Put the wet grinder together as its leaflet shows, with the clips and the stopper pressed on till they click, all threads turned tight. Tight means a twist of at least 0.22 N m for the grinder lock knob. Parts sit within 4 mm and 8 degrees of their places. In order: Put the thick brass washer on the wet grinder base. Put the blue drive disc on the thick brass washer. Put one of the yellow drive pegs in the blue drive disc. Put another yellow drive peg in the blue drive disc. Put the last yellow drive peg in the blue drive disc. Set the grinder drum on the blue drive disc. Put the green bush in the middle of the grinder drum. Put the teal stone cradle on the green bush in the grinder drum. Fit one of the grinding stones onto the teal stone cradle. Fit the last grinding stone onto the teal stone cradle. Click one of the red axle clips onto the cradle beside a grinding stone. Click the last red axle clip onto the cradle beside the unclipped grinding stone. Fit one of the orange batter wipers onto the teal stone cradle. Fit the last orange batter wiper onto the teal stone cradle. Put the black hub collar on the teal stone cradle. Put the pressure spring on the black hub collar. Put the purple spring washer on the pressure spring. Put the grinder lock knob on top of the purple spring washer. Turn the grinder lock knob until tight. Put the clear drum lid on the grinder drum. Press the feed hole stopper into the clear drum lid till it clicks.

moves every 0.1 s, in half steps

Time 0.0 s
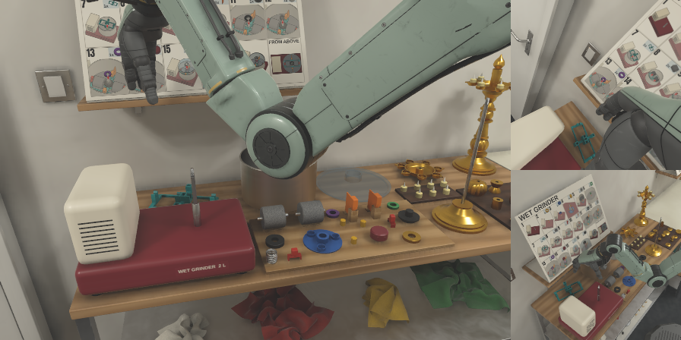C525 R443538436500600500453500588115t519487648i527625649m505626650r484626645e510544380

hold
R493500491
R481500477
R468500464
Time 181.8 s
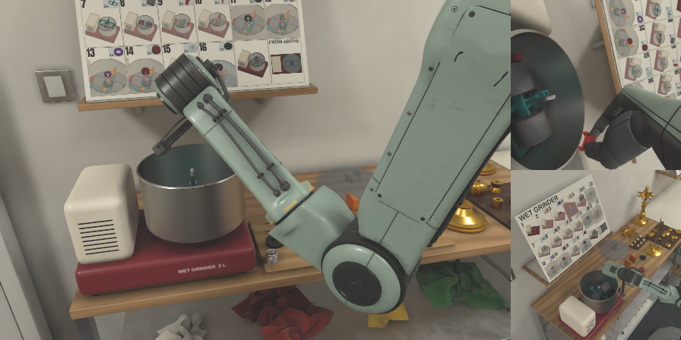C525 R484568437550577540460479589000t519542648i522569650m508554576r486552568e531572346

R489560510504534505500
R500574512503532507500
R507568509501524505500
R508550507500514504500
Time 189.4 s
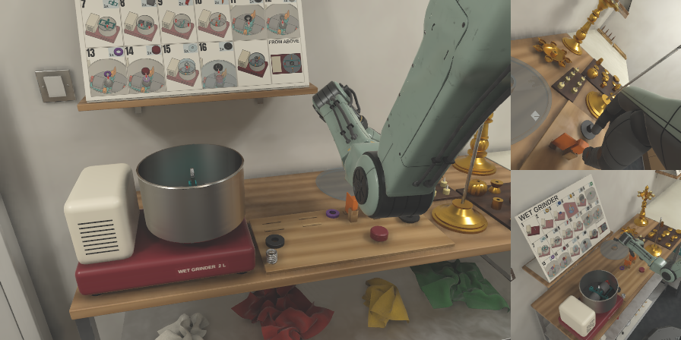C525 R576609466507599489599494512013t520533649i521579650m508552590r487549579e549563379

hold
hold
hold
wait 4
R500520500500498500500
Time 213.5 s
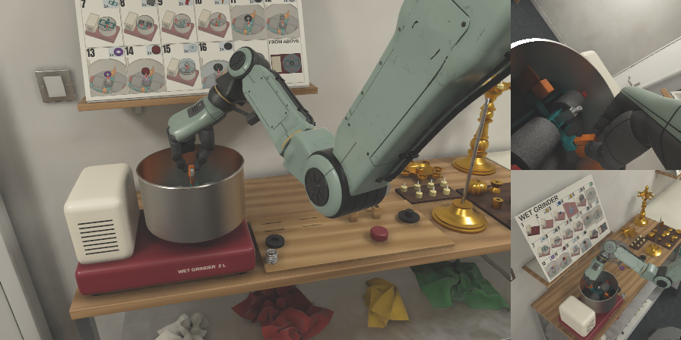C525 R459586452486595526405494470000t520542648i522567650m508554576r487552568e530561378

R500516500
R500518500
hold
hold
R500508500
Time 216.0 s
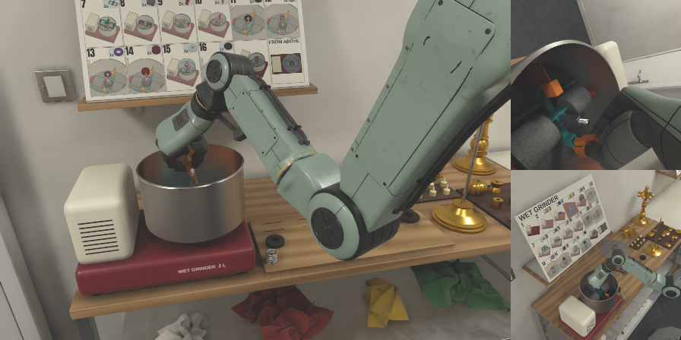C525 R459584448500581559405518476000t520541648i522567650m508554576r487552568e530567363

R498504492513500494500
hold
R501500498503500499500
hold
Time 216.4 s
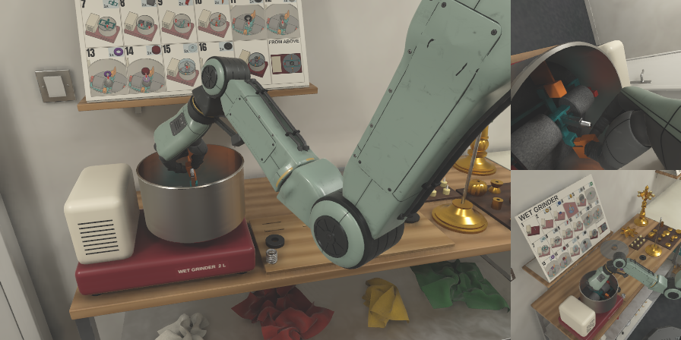C525 R459585447502578563405521477000t520541648i522567650m508554576r487552568e531568360

hold
R500500500502500501500
R500502500502498504500
R501506498
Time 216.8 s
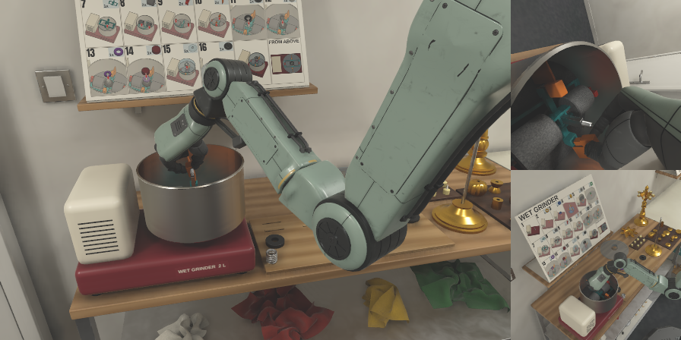C525 R459585447500577564405520477000t520541648i522567650m508554576r487552568e532569359

R501510498
R500508500
hold
R498502499
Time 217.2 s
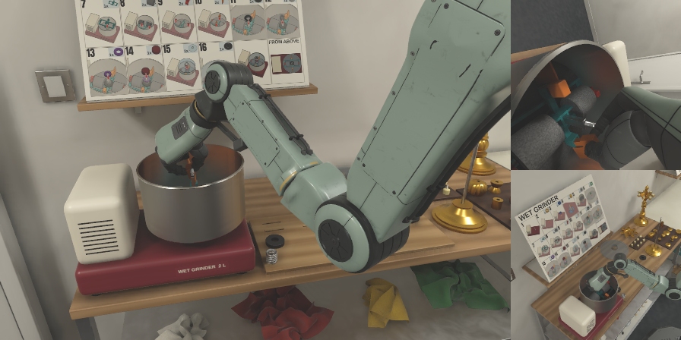C525 R459586447500577564405520477000t520541648i522567650m508554576r487552568e532569359

R496500495
R497500493
R499500495
R500502500493500503500
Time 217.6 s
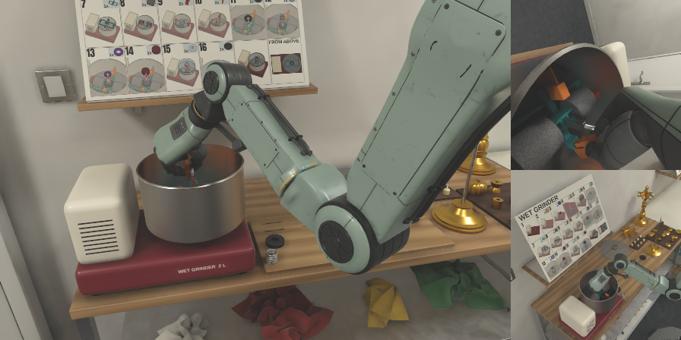C525 R458586446500577563405519476000t519542648i522568650m508554576r487552568e532569358

R504502505489498507500
R508504510485498510500
R509506512481498512500
R508508514478498513500
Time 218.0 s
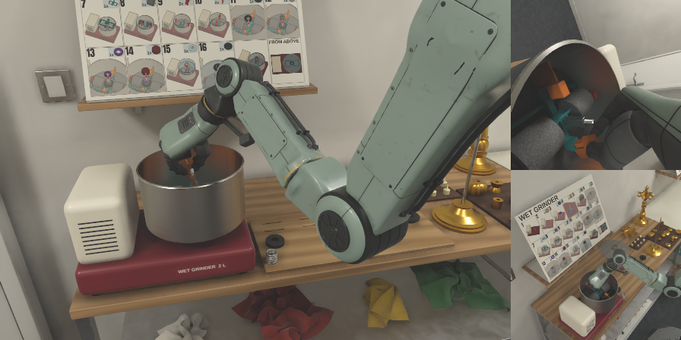C525 R459586448492584554404508473000t517542647i522568650m508554576r487552568e533568362

R509510512478500513500t510536483
R508514510485500510500
R506516506490500506500
R504518505492500502500
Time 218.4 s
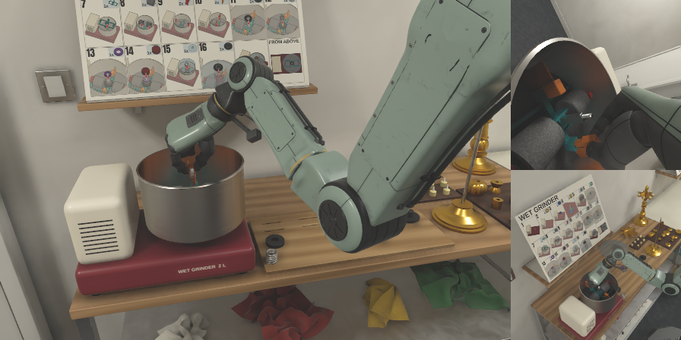C525 R460586449486588545404499473000t517542647i522568650m508554576r487552568e534567366

R502520504
R503520502
R504520500497500498500t507535484i508464480
hold
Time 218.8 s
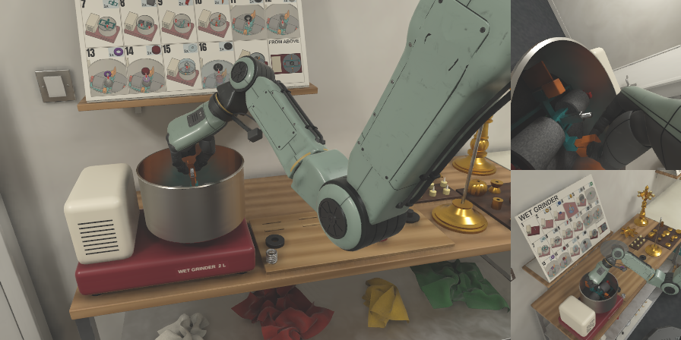C525 R460587449485589544404498473000t516542647i522568650m508554576r487552568e534567367

R502520501
hold
R504514500498504499500
R503508499498508499500
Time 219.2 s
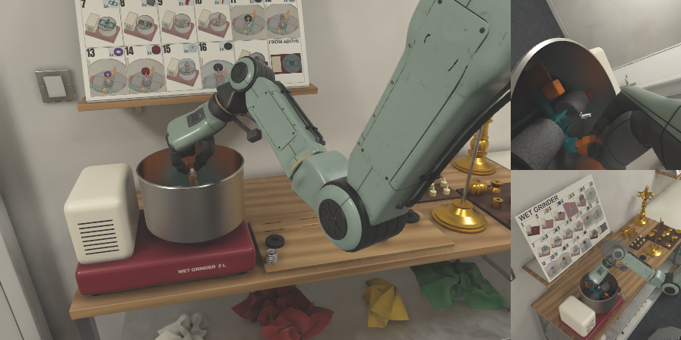C525 R460587449486589544403497474000t515542647i522567649m508554576r487552568e534567367

R502508501498510499500
R502506501499514502500
R504506500499516502500
R503506502499514502500
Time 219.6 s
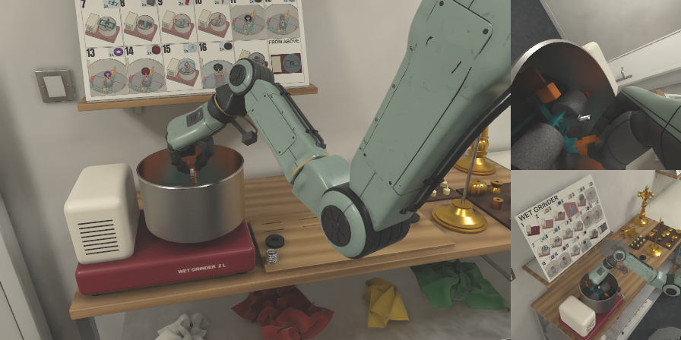C525 R460586449489589544401495484000t515542647i522567649m508554576r487552568e534568364

R502510501499508502500
R502512501t510535484i507465482
R502514501
R502518501501498498500
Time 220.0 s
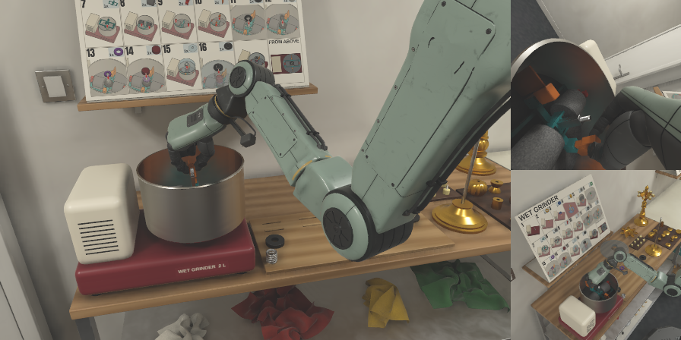C525 R460587449489589545401494486000t515543647i522567650m508554576r487552568e535568363

R503520499499496497500
R503522499
R503522502498498499500
Rt510534485i507464481
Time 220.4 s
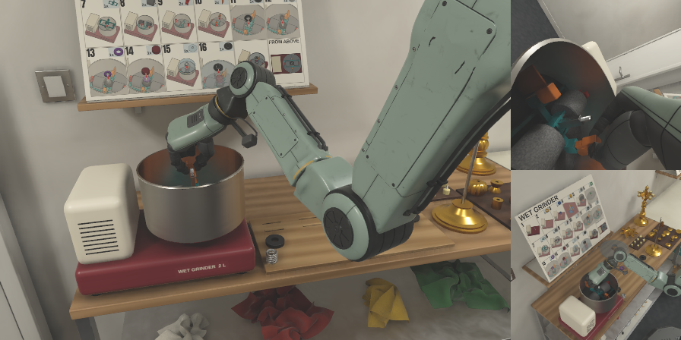C525 R460587449487588545401494484000t514543647i522567650m508554576r487552568e535568363

hold
hold
R503512499
R503504499
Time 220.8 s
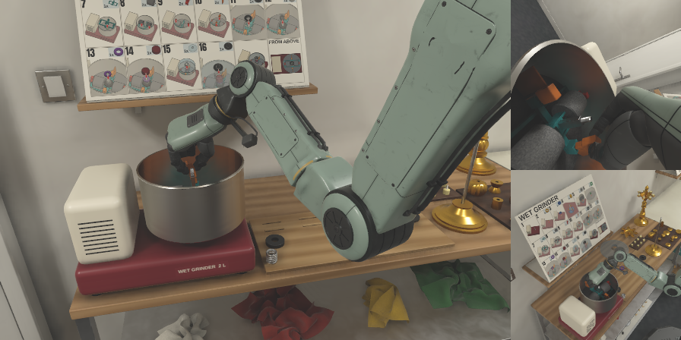C525 R460587449487589545401494484000t513543647i522567650m508554576r487552568e535568363

R502498501
R501492503
R500492500
hold
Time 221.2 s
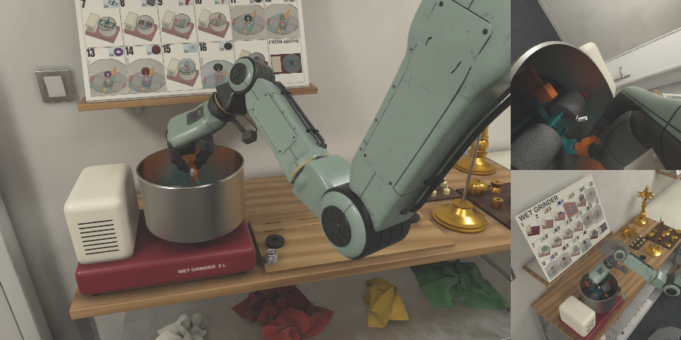C525 R460585449488589544401495484000t514542647i523567649m508554575r487552568e534568364

hold
hold
hold
hold
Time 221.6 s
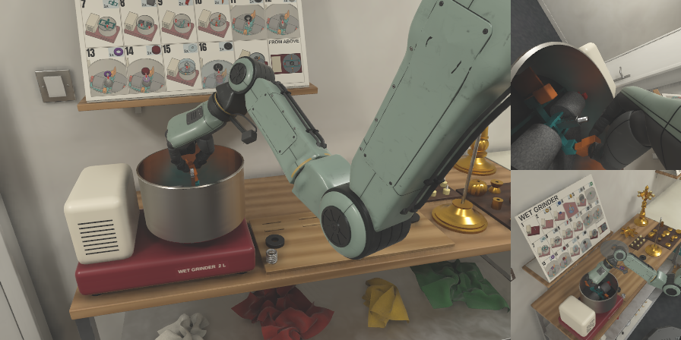C525 R460585449488589544401495484000t514542647i523567649m508554575r487552568e534568364

R502498501499506502500
R502496501497512505500
R502496501496514507500
R503498499498514508500
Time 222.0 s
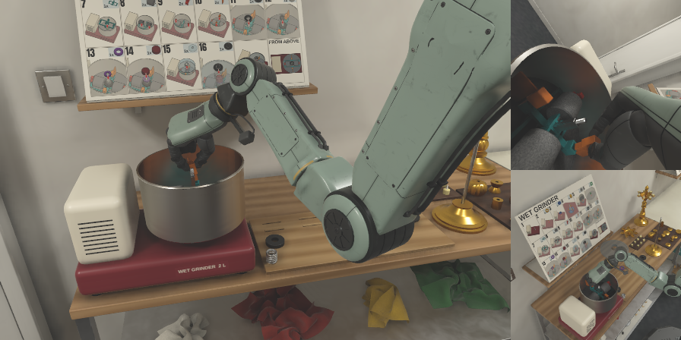C525 R460585449488590543401491493000t514542647i523567649m508554575r487552568e535568363

R502498501498514508500
R502498501496514507500
R500500500496516507500
R501502498498516508500
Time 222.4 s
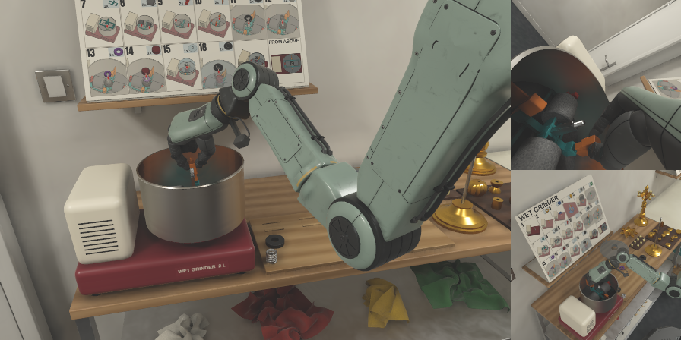C525 R460585449488590542401485505000t514542647i523567649m508554575r487552568e536569360

R503502499498514508500
R503500499498514508500
R502500501499512506500
R502502501497510505500
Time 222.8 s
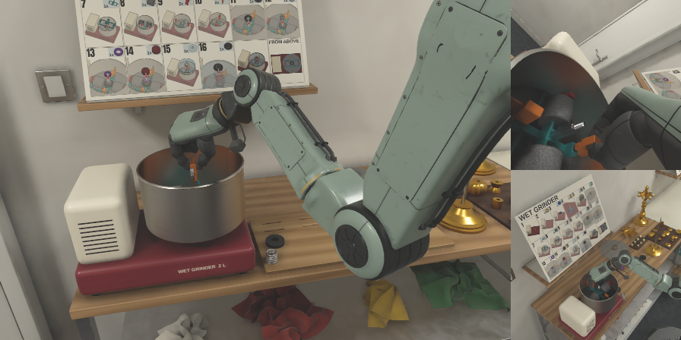C525 R461585449487590541403480515000t514542647i523567649m508554575r487552568e538571357

R500502500498506503500
R500500500
hold
hold
R502500501
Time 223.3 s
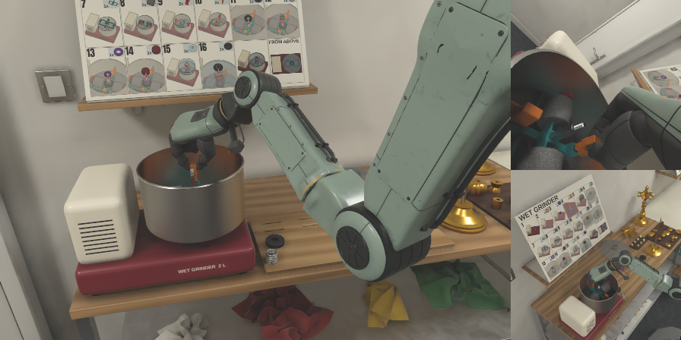C525 R461585449487590541404479517000t514542647i523567649m508554575r487552568e538571356

R502502504
R501504503
R500504500
R500506500
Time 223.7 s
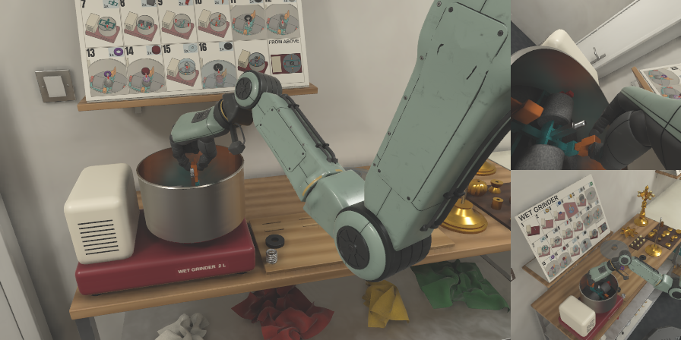C525 R461586449487590541404479517000t514542647i523567649m508554575r487552568e538571356

R500508500
hold
hold
hold
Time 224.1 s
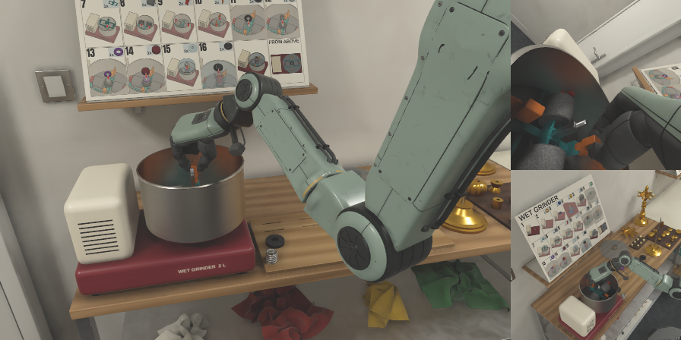C525 R461586450487590541404479517000t513542647i523567649m508554575r487552568e539571356

R500500500
R500498500
R499496502
hold
R497500501
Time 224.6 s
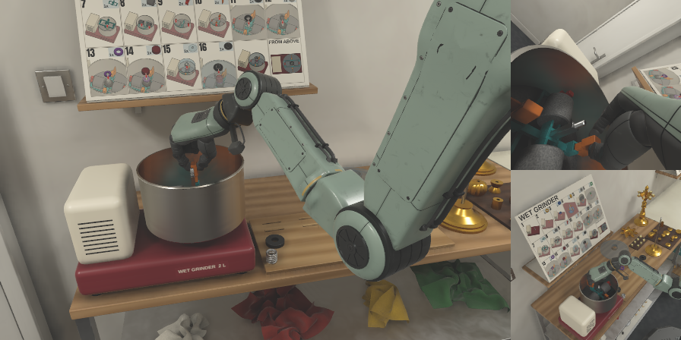C525 R461586450487590541404479517000t513542647i523567649m508554575r487552568e538571356

R497504501
R500506500
R500506500
hold
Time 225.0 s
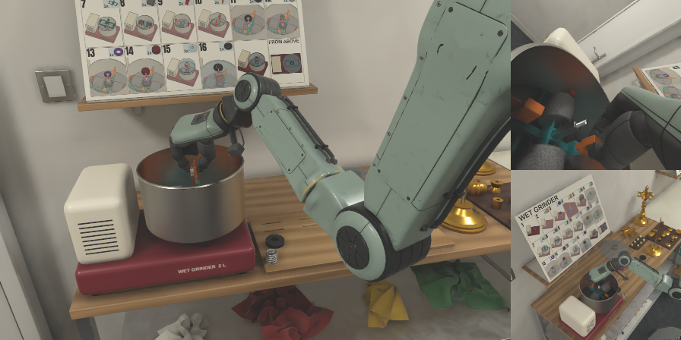C525 R461587450487590541404479517000t513542647i523567649m508554575r487552568e538571356

hold
hold
R500506500
R500510500
R500512500
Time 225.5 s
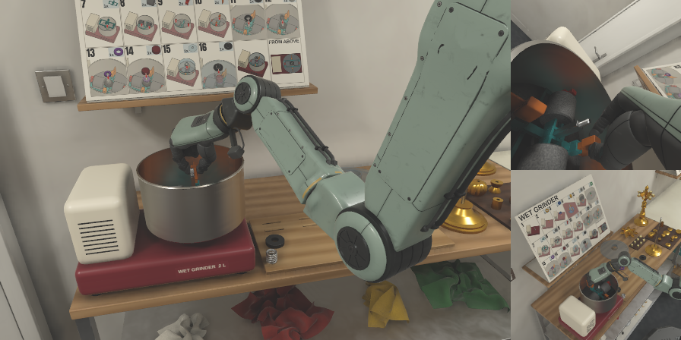C525 R461588450487590541404479517000t513542647i523567649m508554575r487552568e539571356

R500512500
hold
R501502498
hold
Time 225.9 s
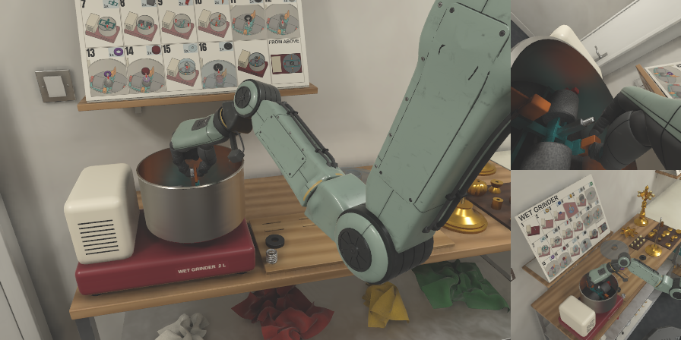C525 R461590450487590541404479517000t513542647i523567649m508554575r487552568e539571355

hold
R500500500
R498500499500498500500
R498500499500496500500
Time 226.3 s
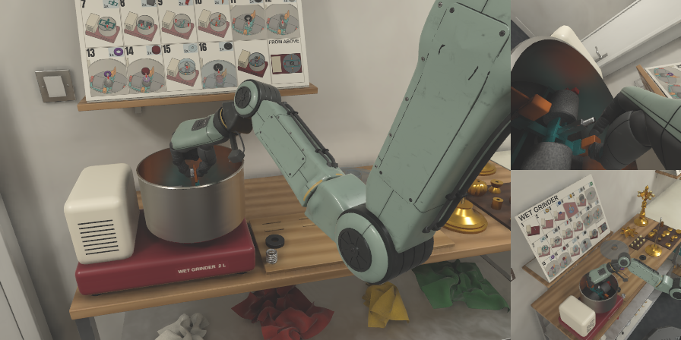C525 R461590450487590541404479516000t513542647i523567649m508554575r487552568e539571355

R498500499500494500500
R497500501
R497500501500496500500
R498500499500494500500
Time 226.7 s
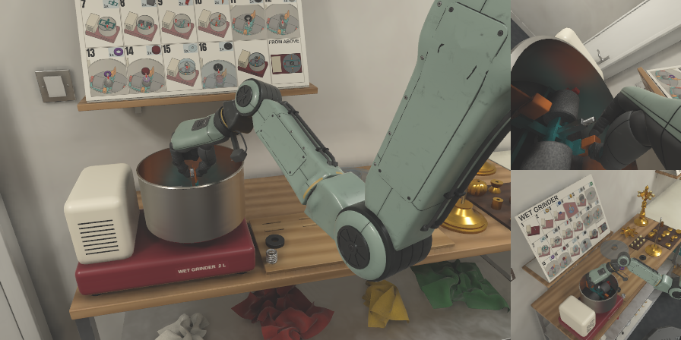C525 R460590450485590541403479512000t513542647i523567649m508554575r487552568e539571356

R498500499
R497500501500496500500
R497500501500496500500t511535484i506466482
R498502499500496500500
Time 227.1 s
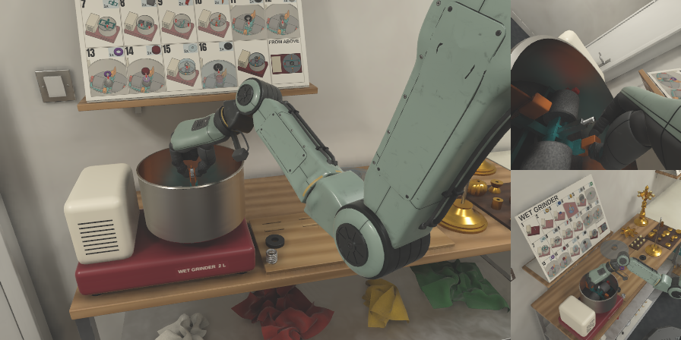C525 R460590450484590540403479509000t513543647i523567650m508554575r487552568e538571357

R498502499500496500500
hold
hold
R500500500500498500500
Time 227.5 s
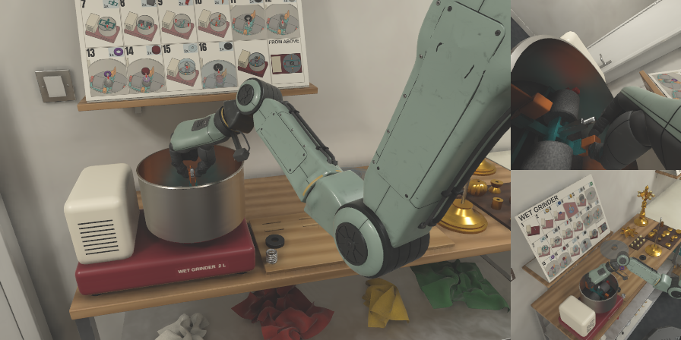C525 R459590450483590540403479508000t513543647i523567650m508554575r487552568e538570358

hold
R498500499
R498500499498498499500
hold
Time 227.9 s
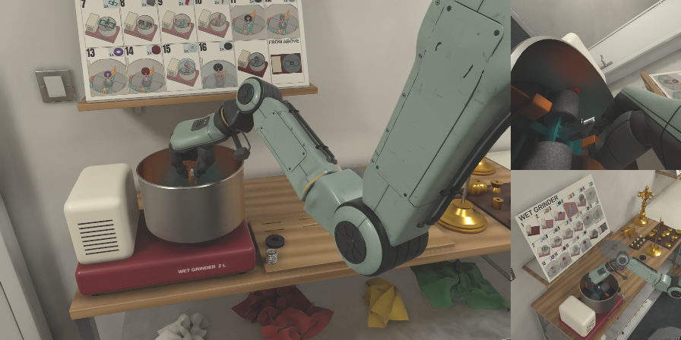C525 R459590449483590539402479506000t513543647i523567650m508554575r487552568e538570358

R500500500500498500500
hold
hold
R500500500500502500500
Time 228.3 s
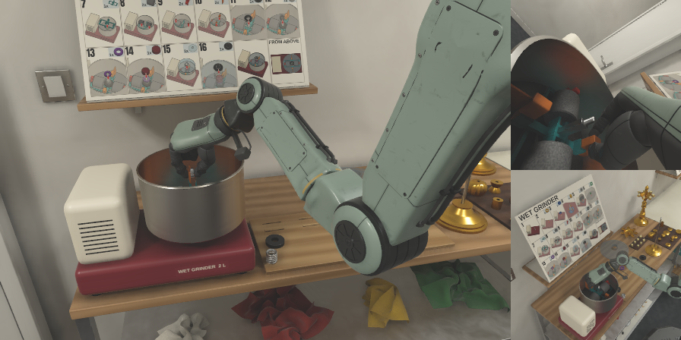C525 R459590450483590539402479506000t513543647i523567650m508554575r487552568e538570358

Rt508527489i504473487
Rt503509498i501490497
Rt500499500i499500500
Ri500501500
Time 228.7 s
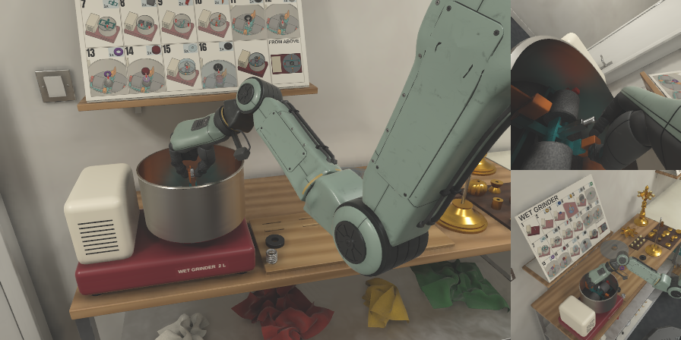C525 R459590449483590539402479506002t513540647i522568650m508554575r487552568e538570358

hold
Rt501500500i500500499
Rt501498500i500502500
Rt503494500i499508499m500498503r500499503
